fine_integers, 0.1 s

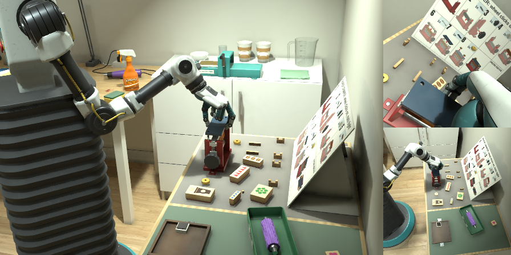R 492 -291 141, 0 0 -100, 77 -64 0, 49, tips 15 16 124, 24 80 125, 6 80 125, -10 42 56, -22 42 51. Base. Camera -116 -1439 728, 37 83 -42, 90 -43 -4
49218,-29075,14130,-28437,-13280,16,4867,1475,1602,12423,2407,7956,12528,633,7983,12514,-1003,4201,5608,-2194,4223,5089,0,0,0

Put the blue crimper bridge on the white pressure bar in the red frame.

49181,-29054,13508,-28555,-13183,71,3406,1612,3658,12018,2246,6906,12349,557,6963,12302,-1050,4151,5672,-2158,4223,5075,-14,-6,5
